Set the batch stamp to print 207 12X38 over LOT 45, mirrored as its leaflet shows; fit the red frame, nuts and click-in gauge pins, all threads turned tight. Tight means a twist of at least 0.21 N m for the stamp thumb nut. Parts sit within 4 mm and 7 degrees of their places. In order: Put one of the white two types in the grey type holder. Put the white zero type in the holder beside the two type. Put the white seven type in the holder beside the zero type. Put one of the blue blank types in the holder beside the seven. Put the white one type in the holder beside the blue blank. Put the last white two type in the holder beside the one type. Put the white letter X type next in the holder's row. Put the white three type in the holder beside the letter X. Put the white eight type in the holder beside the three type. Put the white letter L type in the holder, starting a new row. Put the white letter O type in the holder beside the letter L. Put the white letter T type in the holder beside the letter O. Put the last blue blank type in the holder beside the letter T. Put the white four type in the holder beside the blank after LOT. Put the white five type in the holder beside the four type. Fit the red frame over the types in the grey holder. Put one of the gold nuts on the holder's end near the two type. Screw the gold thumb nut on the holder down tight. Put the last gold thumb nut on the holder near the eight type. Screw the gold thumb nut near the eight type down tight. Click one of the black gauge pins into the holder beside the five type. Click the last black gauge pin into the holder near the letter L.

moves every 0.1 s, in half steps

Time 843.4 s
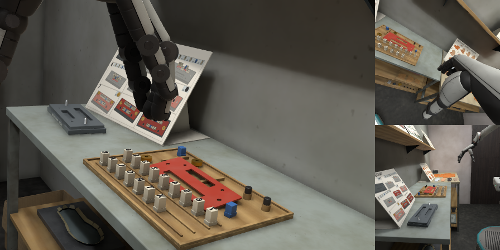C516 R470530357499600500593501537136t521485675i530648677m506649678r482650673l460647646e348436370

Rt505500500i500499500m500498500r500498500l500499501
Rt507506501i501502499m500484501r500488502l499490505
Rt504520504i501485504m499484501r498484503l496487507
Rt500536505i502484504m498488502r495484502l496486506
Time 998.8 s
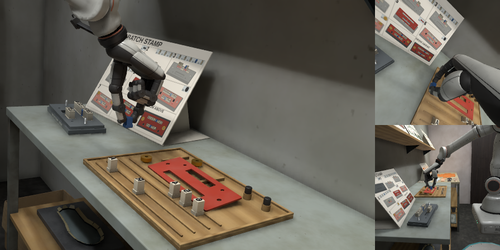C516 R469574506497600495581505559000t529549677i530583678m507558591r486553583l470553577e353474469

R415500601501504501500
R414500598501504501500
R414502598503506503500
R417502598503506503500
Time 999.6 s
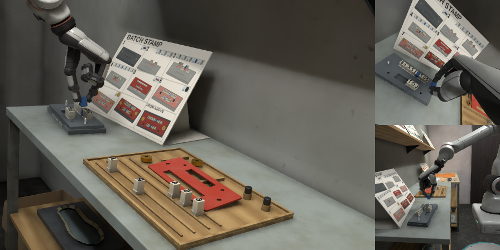C516 R432575549497600495586505552000t529549677i530583678m507558591r486553583l470553577e344476455

R419506596502504504500
R426522585502506504500
R441538565
R470544530503502503500
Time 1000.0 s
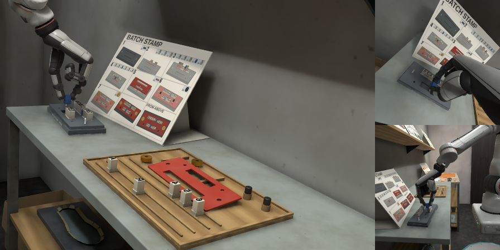C516 R418581565497600495587505549000t530549677i530583678m507558591r486553583l470553577e353474460

R494542500
R505526491
hold
hold
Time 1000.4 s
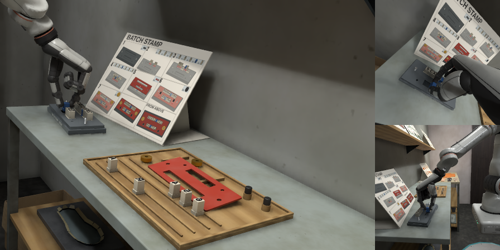C516 R418586564496600496587505549000t529549677i530583678m507558591r486553583l470553577e354474462

hold
hold
R503500497
R504500496
hold
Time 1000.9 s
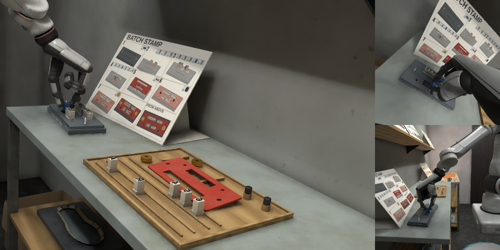C516 R418586564496600496587505549000t529549677i530583678m507558591r486553583l470553577e354474462

R501500499
hold
hold
R501502496497502500500
R504508493
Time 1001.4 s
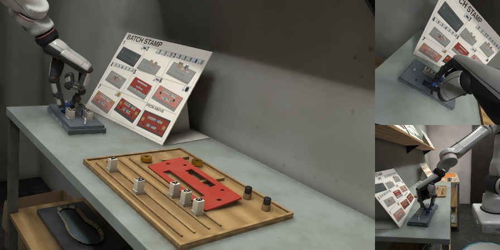C516 R418586564496600496587505549000t530549677i530583678m507558591r486553583l470553577e354474463

R504510496
R504508498
R501506499
R500506497
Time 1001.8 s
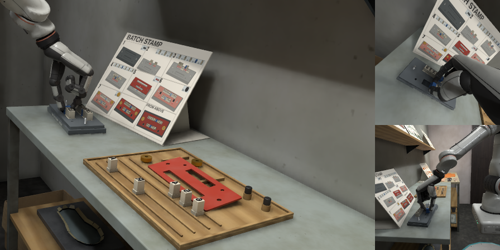C516 R419588563496600495588506548000t530549677i530583678m507558591r486553583l470553577e354474464

R500506497
R501504496
R501502496
R501500499
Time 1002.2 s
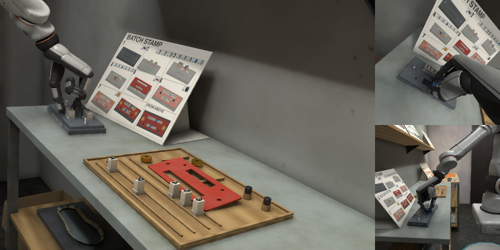C516 R419589563496600495588506548000t530549677i530583678m507558591r486553583l470553577e354474464

hold
hold
Rt502495500i500507500
Rt504491500
Rt506489500
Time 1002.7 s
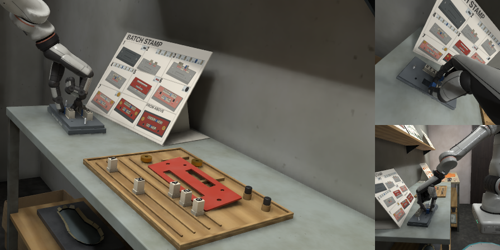C516 R419589563496600495588506548005t532545677i530585677m507558591r486553583l470553577e354474464

Rt502497500i500509501
Rt499503500i500510501
Rt497506500i500511502
hold
